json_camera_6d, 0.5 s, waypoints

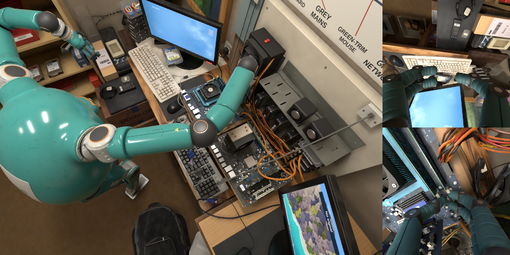R 194 -116 936, -3 43 90, 100 -1 3, 1, tips 0 -8 144, 12 12 147, -12 10 147. L -471 -371 1001, 36 16 92, -53 -77 34, 30, tips 0 24 130, 12 -23 131, -12 -23 131. Base. Camera 1776, 2 -42 -91
{"right": {"position": [0.194, -0.116, 0.936], "rotation": [-0.019, -0.903, 0.430, 0.999, -0.006, 0.032], "gripper": 0.001, "thumb": [0.000, -0.008, 0.144], "index": [0.012, 0.012, 0.147], "middle": [-0.012, 0.010, 0.147]}, "left": {"position": [-0.471, -0.371, 1.001], "rotation": [-0.766, 0.614, 0.189, -0.535, -0.772, 0.343], "gripper": 0.030, "thumb": [0.000, 0.024, 0.130], "index": [0.012, -0.023, 0.131], "middle": [-0.012, -0.023, 0.131]}, "base": [0.000, 0.000, 0.000]}

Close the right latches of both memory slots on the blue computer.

{"right": {"position": [0.196, -0.115, 0.932], "rotation": [-0.155, -0.896, 0.417, 0.987, -0.126, 0.095], "gripper": 0.008, "thumb": [0.000, -0.016, 0.147], "index": [0.012, 0.008, 0.146], "middle": [-0.012, 0.010, 0.147]}, "left": {"position": [-0.471, -0.372, 1.002], "rotation": [-0.766, 0.615, 0.188, -0.535, -0.772, 0.344], "gripper": 0.030, "thumb": [0.000, 0.024, 0.129], "index": [0.012, -0.023, 0.131], "middle": [-0.012, -0.023, 0.131]}, "base": [0.000, 0.000, 0.000]}
